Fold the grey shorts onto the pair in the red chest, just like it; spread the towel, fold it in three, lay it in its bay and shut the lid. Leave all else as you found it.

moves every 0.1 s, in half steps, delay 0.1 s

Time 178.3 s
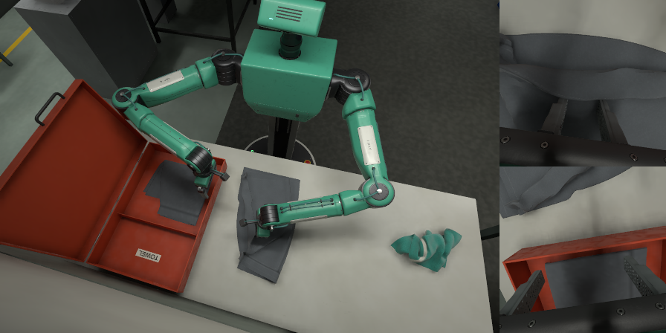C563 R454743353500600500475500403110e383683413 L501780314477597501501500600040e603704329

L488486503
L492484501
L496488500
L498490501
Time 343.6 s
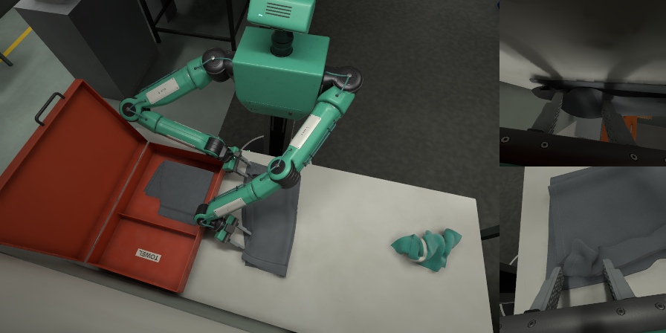C563 R492772382564576485476501403055e375708426 L492775300578550463543500590055e528707350

hold
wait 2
R505498502 L505498502
hold
L505498502
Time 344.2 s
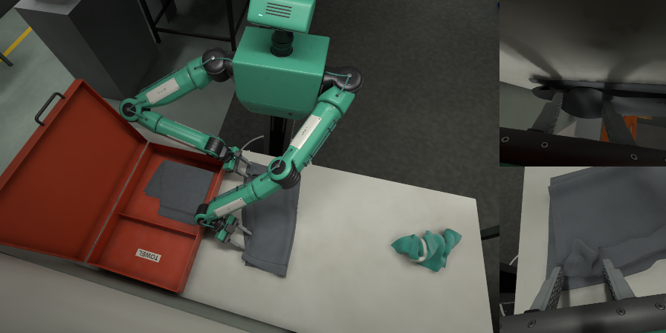C563 R492772382564576485476501403055e375708425 L492775300578550463543500590055e529707350

hold
R503500501
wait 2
R499494503 L499494503501500502500
R495490504499500503500 L492492507501500504500
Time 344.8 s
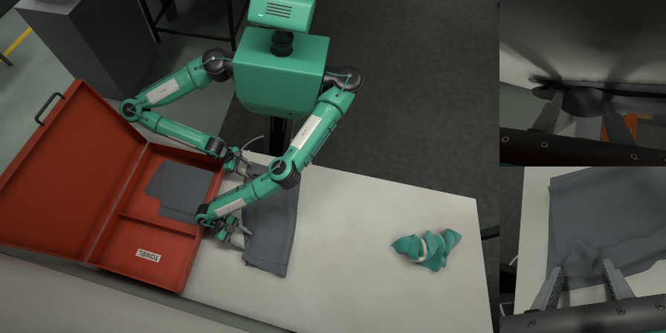C563 R492772382564576485476501403055e375708426 L492775300578551463543500590055e529707350

R491484506500500506500 L487488510502500506500
R487480505501500508500 L481484512504500509500
R483474505501502508500e493472503 L480478514504500511500
R483470507502502510500 L479474517507500512500
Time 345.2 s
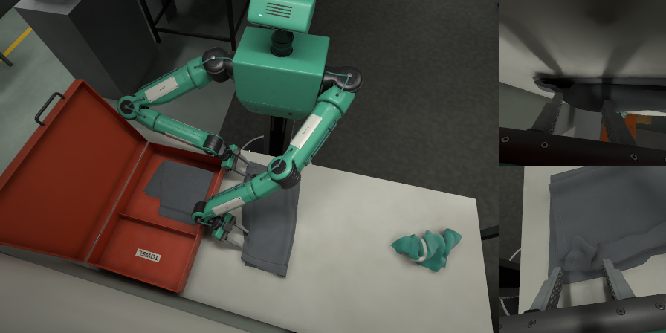C563 R489768382560579485475500403055e373704427 L488772303574556464543500590055e529704349

R485468506503500512500 L483472517508500514500
R489470504503500512500 L489470517506500515500
R493472503503500512500 L498470516506500515500e521470477
R496472501503500514504 L502470516508498516504
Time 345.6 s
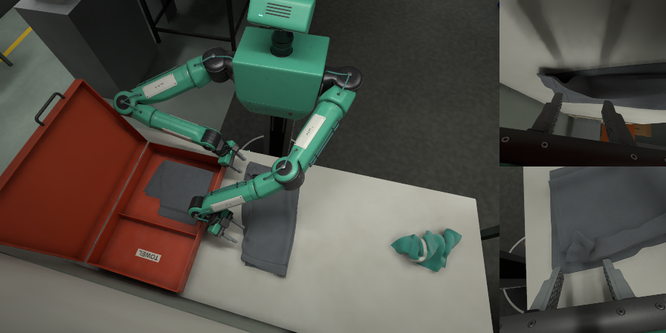C563 R486762383553583486475500403055e372700426 L484767306568565467544500590055e531700346

R501472497503500514500 L510466515509496518500
R505474492504500516507 L520462514511496522504e550466463
R506474483504500516500 L529460514509494522500e556446463
R508472477504500516504 L536458514509494522503e562432465
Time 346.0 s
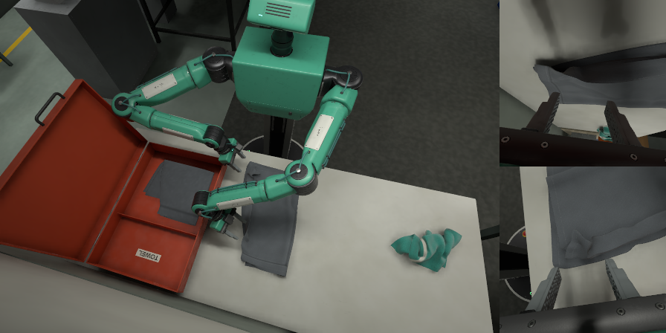C563 R485756382544589488475500403062e374696420 L487760309559576473542501591063e541693339

R509474475504500516500 L541458516511494522500e573448467
R511474472504500516504 L547458516511494522504e580464469
R514476469504500516500 L551460515511494522500
R513476467504500516504 L553462516511496522504
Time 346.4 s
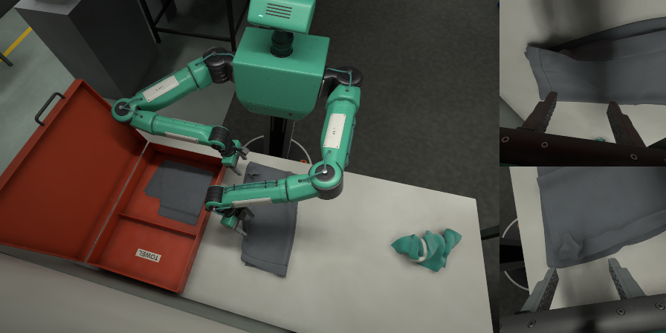C563 R488750375532594491475500403070e381690404 L497750312544588481537501593070e563679330

R513480467504500516500e536472445 L555464515511496522500
R512482470504500516504e538472449 L555468515511494522504
R512484470504500516500e535474452 L553472516510494520500
R512486470503500512503 L554478518508496516504
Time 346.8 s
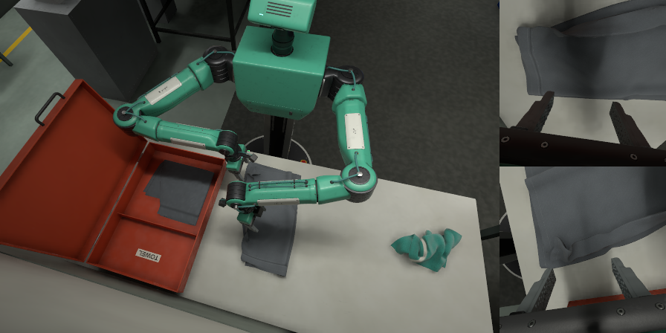C563 R490746368523597494474500403078e387685395 L507743315531594488534501594078e579676327

R512488470502500510500 L559478518506496515500
R511486468502500510504 L560476517505494513503
R514488469502500510500 L564480520505496513500
R513490467502500510504 L567480519505496513504e588494515
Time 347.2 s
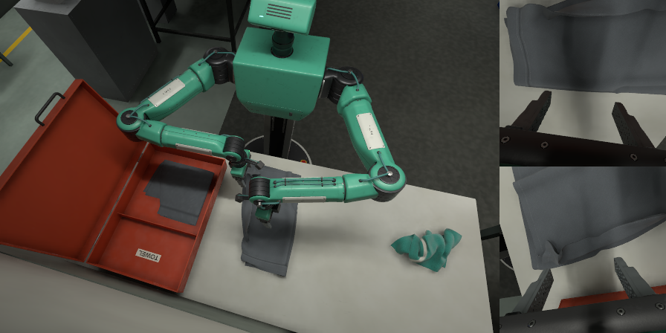C563 R493743360514599497474500403085e396681386 L521739319519598493531501595085e603676328

R513490467502500510500 L572482519505496513500
R513490467502500510504 L573482521505496513504
R514492464502500510500 L575486522505496513500
R513494463501500508504 L576486520505496513504
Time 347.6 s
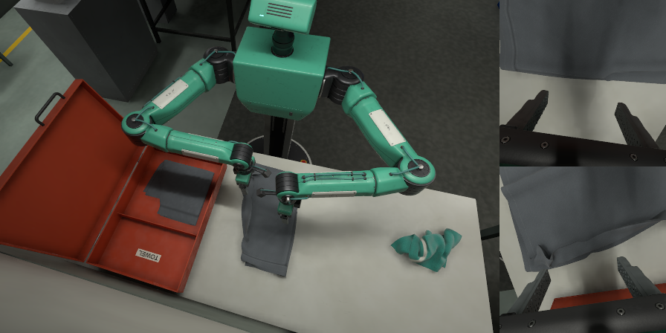C563 R496741352506600499474500403093e403678379 L537735323509600497528501596093e625676335

R511496468501500508500 L572490519504496511500
R509496473500500506503 L560492517504496509503
R505496481500500504500 L544494515503498507500
R503498486500500504500 L532496511
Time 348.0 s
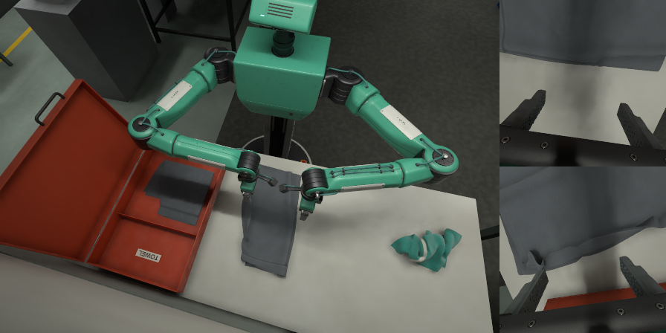C563 R498741346502600499474500403100e408677375 L550734326501600499526501597100e639677342

R502498493 L517498506503500501500
R499498498500500500500
hold
hold
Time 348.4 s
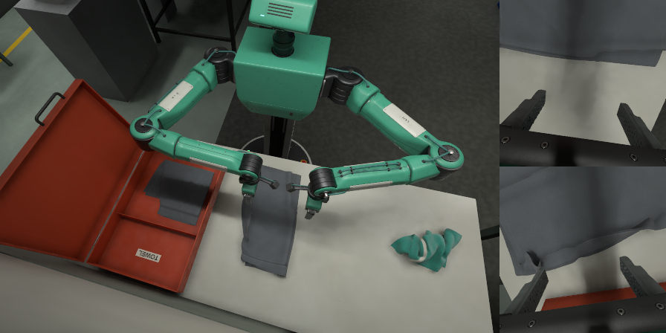C563 R498741344500600500475500403100e410676374 L554734327500600500526500597100e645678346

hold
hold
L497498503
R497498503
L496498501
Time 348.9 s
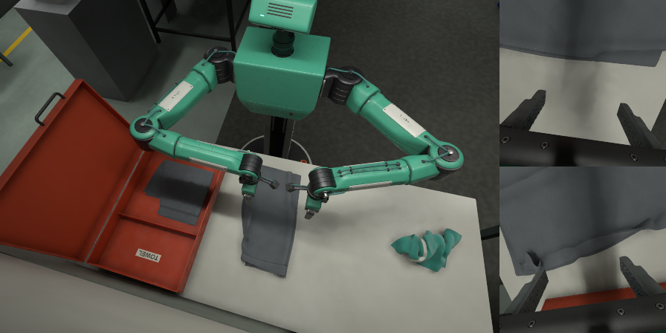C563 R498741344500600500475500403100e410676374 L553733327500600500526500597100e644678345

hold
hold
R496506506500498500500 L494504507
R492514507 L487514510500500500503e486500491
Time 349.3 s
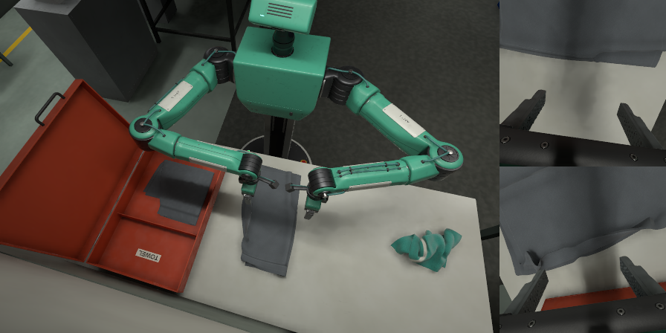C563 R498741345500600500475500403100e410677374 L553734327500600500526500597100e644678345

R487522510500496500500 L479524512
R483530511500494500500 L475530514
R481540516500492500500 L468540517
R479544517500492500500 L462546519
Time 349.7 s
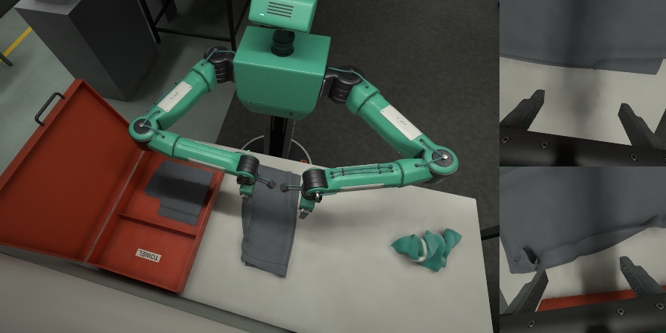C563 R495748347500600500479500402100e407680376 L547741330500600501526499597103e639680342

R477546518500492500500 L461550522498498501500
R475548518500490500500 L461550522498498501504
R477548518500490500500 L461550522
R477546518500490500500 L461550522500500500504e460524481
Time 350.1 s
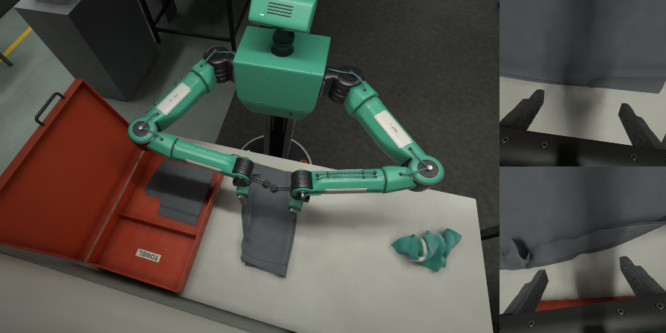C563 R489759350500600500486500401100e403686379 L539753334500600500525500597107e631687337

R477546518500490500500 L461550522
R477546518500492500500 L462548519
R481540516500494500500e487512511 L468542517
R484532513500494500500e491512510 L474534515
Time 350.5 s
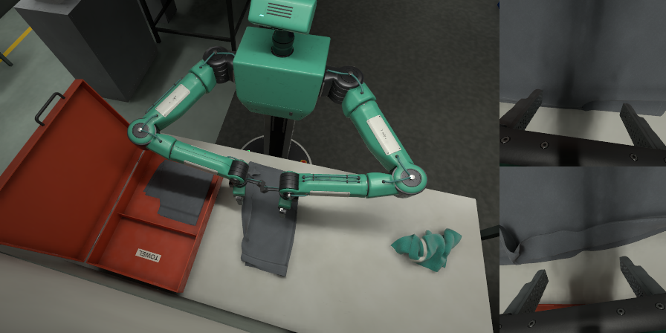C563 R485768353500600500492500400100e400690382 L531763337501600500525500597108e624691335

R488522509500494500500e491514510 L481526512
R492516507e496512506 L487518510
R498510505e498502501 L492508507
hold
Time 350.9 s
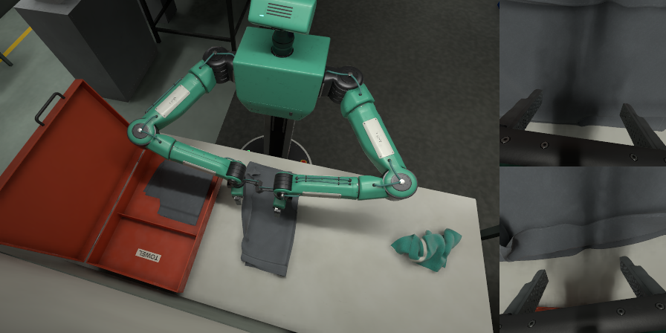C563 R482774355500600501495501400100e399692384 L527768339501600500525500597108e618696333

hold
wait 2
L502498499
hold
hold
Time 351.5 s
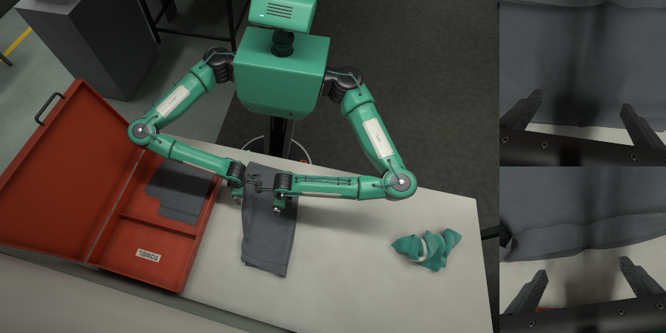C563 R483774354500600500495500400100e399692384 L527768339500600500525500597108e618696333

hold
R501502502 L501500502
R501506502 L499504503
R501510502 L499508503
R503512501 L497510503
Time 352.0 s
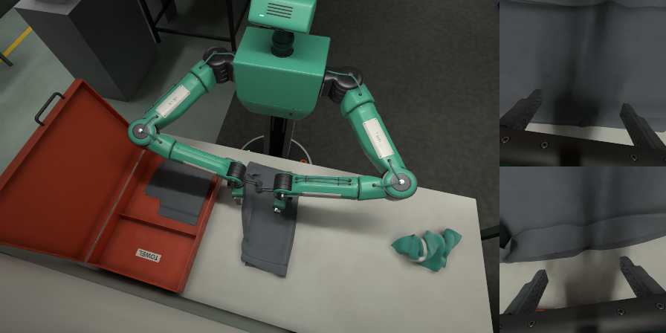C563 R483775354500600500495500400100e399693384 L527769339500600500525500597108e618696333

R503514501 L497512503
R503516501498500501500 L497514503
R503516503 L497516503
R505514502 L497516503499502503500
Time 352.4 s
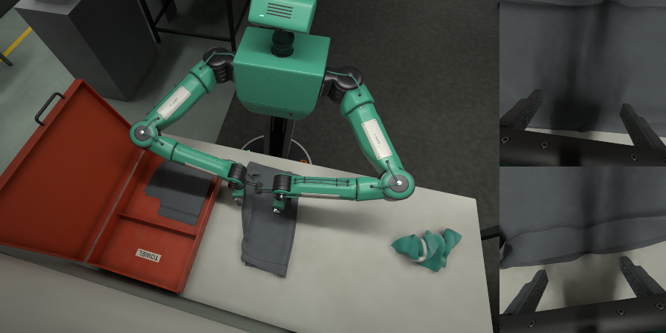C563 R483778354500600500495500400100e400695383 L527772339500600500525500597108e617698333

R509512501 L497516503
R513510501 L497516503500500500500
R511510500 L497512503
R504510500 L497510503
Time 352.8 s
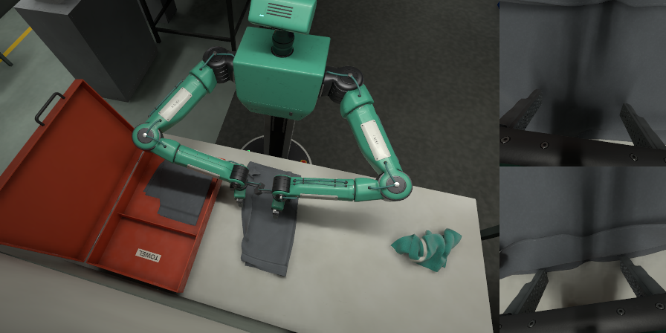C563 R485781354500600500495500400100e402697382 L526776340500600500525500597108e616700334

R501508502 L499508503
R499504503 L498504501
R499504503
hold
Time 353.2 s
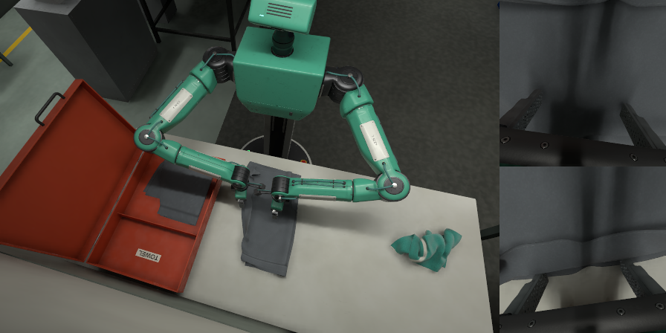C563 R486782354500600500495500400100e402698382 L526778340500600500525500597108e616701334

hold
L501504502
L501508502
L499512503
L499514503
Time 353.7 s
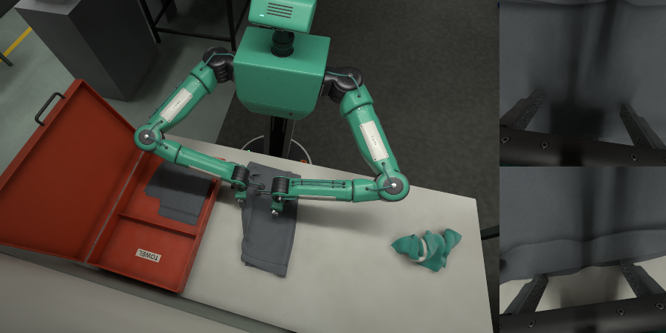C563 R486782354500600500495500400100e402698382 L526779340500600500525500597108e616702334

L499512503
L499508503
hold
L500500500
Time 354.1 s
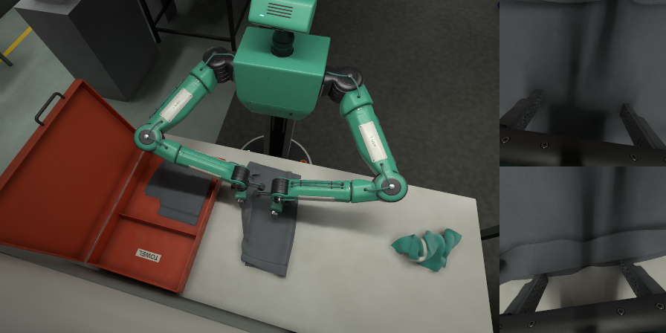C563 R486782354500600500495500400100e402698382 L525782340500600500525500597108e615704334

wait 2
L503500501
L504500500
L508500499e506492500
L510500498
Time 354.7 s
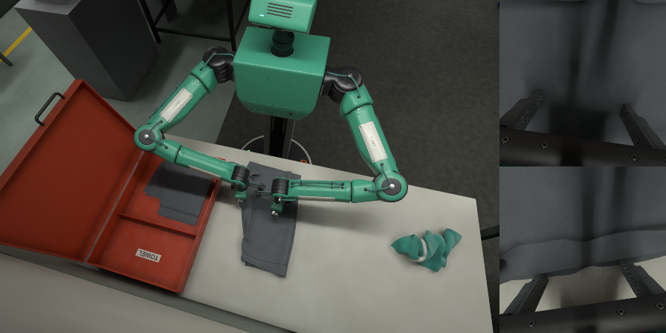C563 R486782354500600500495500400100e402698382 L526782340500600500525500597108e615704334

L514500499500498500500
R499504503500500500500 L516500498
L514500497
L512500497
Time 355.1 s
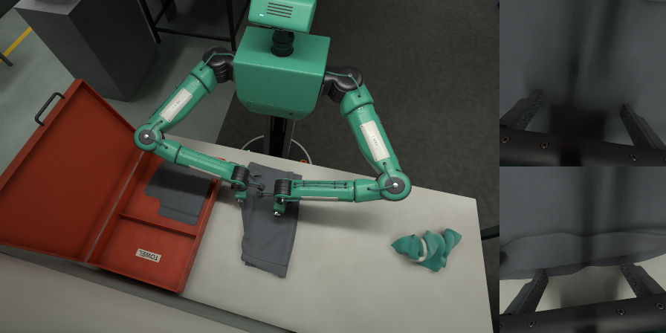C563 R486782354500600500495500400100e402698382 L528782339500600500524500597108e618702335

L510500498500498500500
L506500500
hold
L503500501
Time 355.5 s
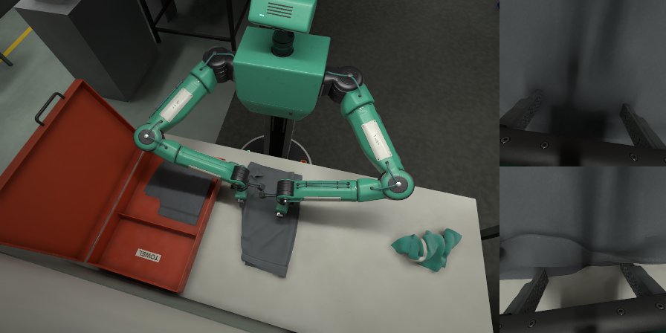C563 R486782354500600500495500400100e402698382 L530782338499600500524500597108e620702335

hold
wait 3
L503500501
L504500500
L508500499500502500500
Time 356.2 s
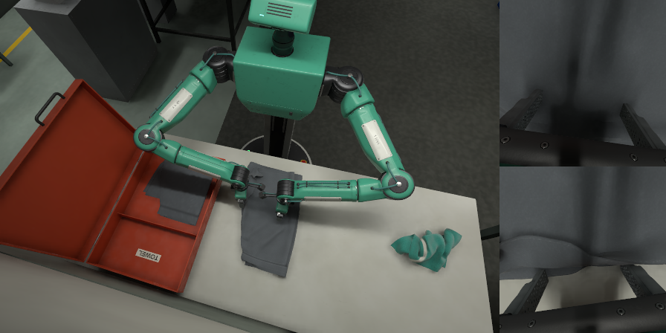C563 R486782354500600500495500400100e402698382 L531782338499600500524500597108e620702335

L512500497
L516500498499502498500
L518500497499504498500
L514500497
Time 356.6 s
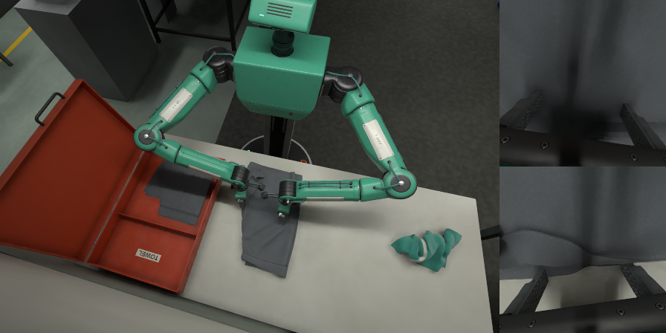C563 R486782354500600500495500400100e402698382 L533782338500600500525500597108e623701336

L512500497500502500500
L510500498
L508500499
hold
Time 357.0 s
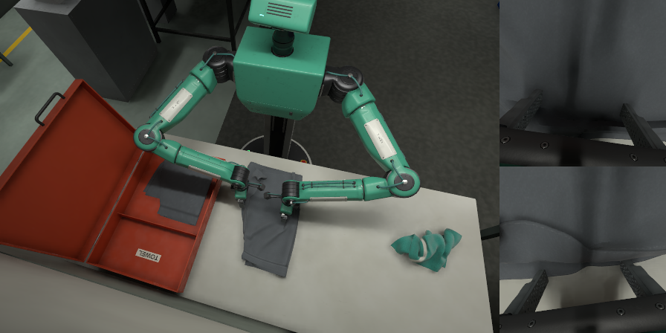C563 R486782354500600500495500400100e402698382 L536782337500600500527500596108e625701337

hold
hold
R499492503 L501488502
R499480503 L501472502
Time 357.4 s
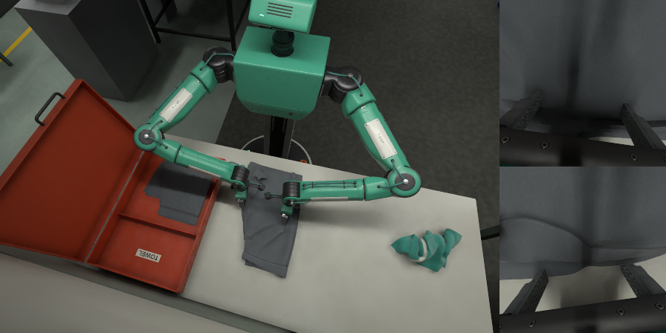C563 R486782354500600500495500400100e402698382 L536781337500600500527500596108e626700337

R501464502 L501456502500498500500
R501448504 L499444503
R499434503500506500500 L497432493
R498424501500514500500 L493426481e497460493
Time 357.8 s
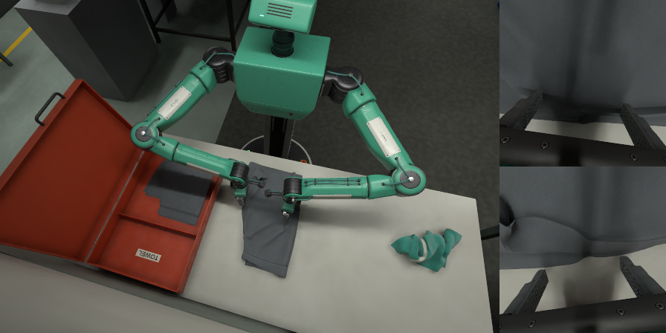C563 R486773354500600500495500400100e401694382 L536771337499600500526500597108e627697337

R497422499500518500500 L487424466e489454489
R497424499500518500500 L483426455
R497432497500516500500 L482438453
R497444497500512500500 L483452455
